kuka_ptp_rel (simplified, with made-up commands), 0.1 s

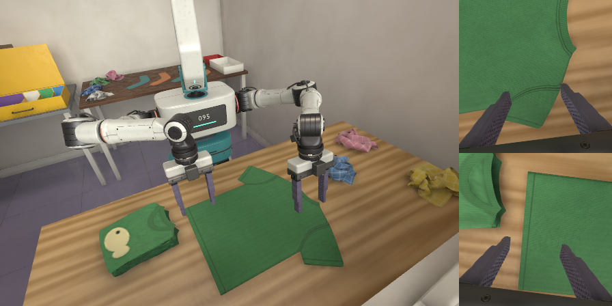R joints 120 34 -101 95 -72 90 -121, 487 -147 921, 14 0 -99, -2 100 0, 83. L joints 110 26 -101 68 -81 86 -139, 614 181 893, 21 1 -98, -1 100 0, 83. Torso joints 195. Base. Camera 964 -215 1450, -76 29 -59, 40 91 -6

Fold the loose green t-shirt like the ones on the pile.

R: PTP_REL {A1 -1.28, A2 -1.17, A3 -0.67, A4 -3.01, A5 -1.50, A6 -1.47, A7 -1.87}
R: GRIP(73.2)
L: PTP_REL {A1 -0.85, A2 -1.93, A3 -0.20, A4 -3.33, A5 -0.85, A6 -1.32, A7 -1.13}
L: GRIP(72.6)
